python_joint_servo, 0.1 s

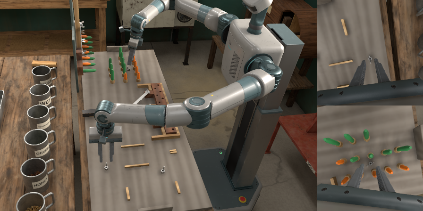R joints 87 63 -91 113 -100 84 -109, 573 -382 90, 13 -5 -99, -35 -94 0, 42. L joints 92 31 -101 51 -83 83 -74, 786 352 89, 0 0 -100, 100 -6 0, 30. Torso joints 742. Base. Camera 861 1321 1204, -21 -74 -64, -97 21 8
right.servo_j([1.527, 1.100, -1.594, 1.975, -1.749, 1.472, -1.896])
right.gripper.move(0.042)
left.servo_j([1.607, 0.544, -1.760, 0.895, -1.442, 1.452, -1.286])
left.gripper.move(0.030)
torso.move(0.742)
base.move(0.000, 0.000, 0.000)

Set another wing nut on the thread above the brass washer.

right.servo_j([1.527, 1.099, -1.594, 1.973, -1.749, 1.471, -1.896])
left.servo_j([1.578, 0.534, -1.775, 0.883, -1.440, 1.414, -1.290])
